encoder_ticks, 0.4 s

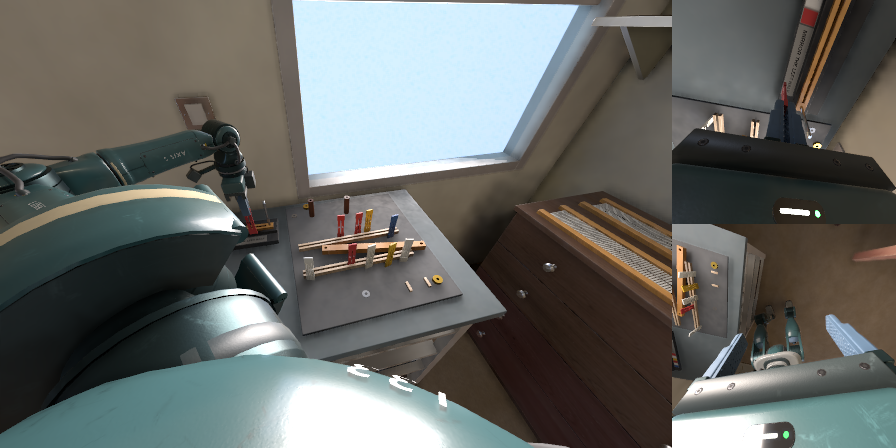R joints 149 30 -117 91 -41 98 -128, 390 -146 472, 0 0 -100, 0 -100 0, 110. L joints 99 113 -100 102 -94 89 -40, 238 599 153, -1 0 -100, 49 87 0, 3. Torso joints 454. Base. Head 47 42. Camera 86 61 549, 51 54 -67, 73 -68 0
3749,2392,717,3085,1582,3164,592,110,3170,3334,907,3205,979,3057,1588,3,454,0,0,2048,2583,2526

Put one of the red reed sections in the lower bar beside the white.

3750,2391,718,3082,1583,3167,591,110,3163,3399,942,3071,978,3072,1373,0,453,0,0,2048,2583,2526
